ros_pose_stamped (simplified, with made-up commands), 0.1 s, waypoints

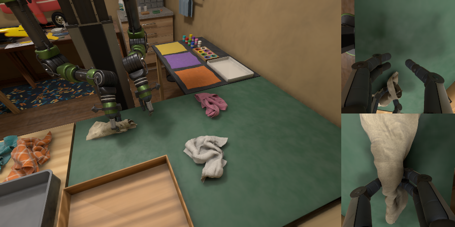R 416 17 28, 0 0 -100, -98 20 0, 9, tips 0 -26 145, 12 4 146, -12 -4 145. L 413 178 72, 0 0 -100, 98 21 0, 30, tips 0 24 146, 12 -23 146, -12 -23 147. Base. Camera 993 123 600, -69 21 -70, 32 95 -4
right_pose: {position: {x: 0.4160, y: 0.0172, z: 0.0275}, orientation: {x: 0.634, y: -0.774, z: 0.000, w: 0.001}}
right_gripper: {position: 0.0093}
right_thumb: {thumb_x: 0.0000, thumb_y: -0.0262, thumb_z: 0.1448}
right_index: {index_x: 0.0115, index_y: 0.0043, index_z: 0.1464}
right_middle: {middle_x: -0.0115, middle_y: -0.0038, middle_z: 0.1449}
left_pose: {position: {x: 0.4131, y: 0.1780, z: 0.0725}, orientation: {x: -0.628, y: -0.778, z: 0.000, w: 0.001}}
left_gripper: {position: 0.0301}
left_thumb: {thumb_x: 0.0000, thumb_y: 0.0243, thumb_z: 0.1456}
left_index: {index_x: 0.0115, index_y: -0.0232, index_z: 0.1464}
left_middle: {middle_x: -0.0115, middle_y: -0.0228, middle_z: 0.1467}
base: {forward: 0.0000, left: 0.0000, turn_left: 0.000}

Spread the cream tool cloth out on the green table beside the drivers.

right_pose: {position: {x: 0.4117, y: 0.0177, z: 0.0501}, orientation: {x: 0.634, y: -0.774, z: 0.000, w: 0.001}}
right_gripper: {position: 0.0008}
right_thumb: {thumb_x: 0.0000, thumb_y: -0.0199, thumb_z: 0.1431}
right_index: {index_x: 0.0115, index_y: -0.0026, index_z: 0.1437}
right_middle: {middle_x: -0.0115, middle_y: -0.0067, middle_z: 0.1433}
left_pose: {position: {x: 0.4136, y: 0.1783, z: 0.0730}, orientation: {x: -0.628, y: -0.778, z: 0.000, w: 0.001}}
left_gripper: {position: 0.0303}
left_thumb: {thumb_x: 0.0000, thumb_y: 0.0237, thumb_z: 0.1455}
left_index: {index_x: 0.0115, index_y: -0.0233, index_z: 0.1463}
left_middle: {middle_x: -0.0115, middle_y: -0.0229, middle_z: 0.1467}
base: {forward: 0.0001, left: -0.0001, turn_left: 0.000}
